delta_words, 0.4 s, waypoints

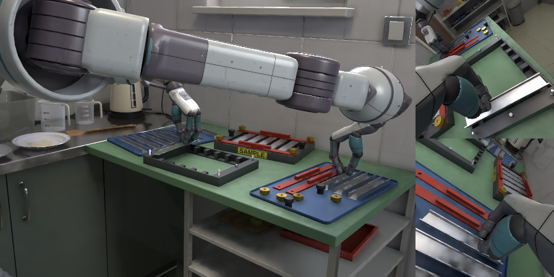R 432 445 1277, 4 100 -4, -70 6 71, 7, tips 21 44 153, 30 72 155, 6 72 155. L -68 409 1456, -1 100 1, -78 -1 63, 0, tips 21 -49 153, 29 -65 155, 6 -66 154. Base. Camera 477, 1 27 96, 100 -2 0

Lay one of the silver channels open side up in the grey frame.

R right 1 down 3 near 2 tipaway 0 open 1t500499501i500500501m500499500 L right 1 down 1 near 1 tipaway 4 tipleft 7t502484494i500510495m501506497 B500500500
